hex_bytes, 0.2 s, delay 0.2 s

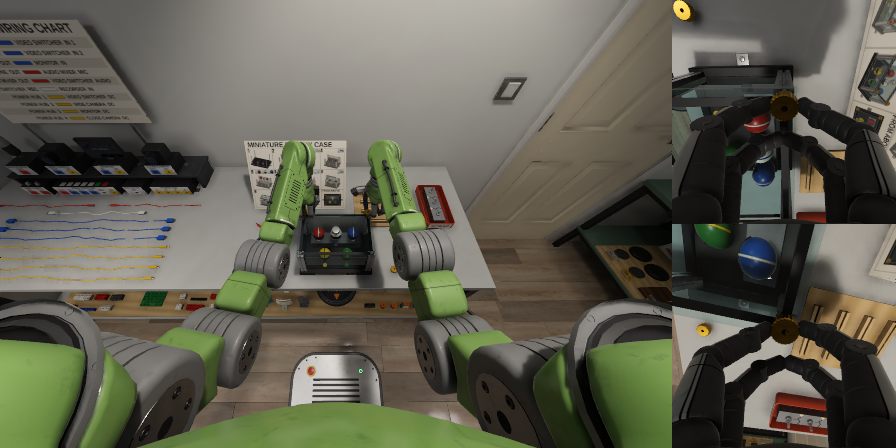R 137 654 512, 0 100 0, -24 0 97, 21, tips 18 -17 147, 18 20 147, -18 6 142, -18 -5 142. L -103 655 508, 0 100 0, 4 0 100, 21, tips 19 18 146, 18 -19 146, -18 -6 142, -18 6 142. Base. Head 0 55. Camera 823, 0 82 57, 100 0 0

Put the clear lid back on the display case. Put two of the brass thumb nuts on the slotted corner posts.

80A83A7F27FF802537CA27FE7E380280081E80380081B8058007E58058058247F37FE802556CB28008188068007E68038007E680480081B804800800800800800
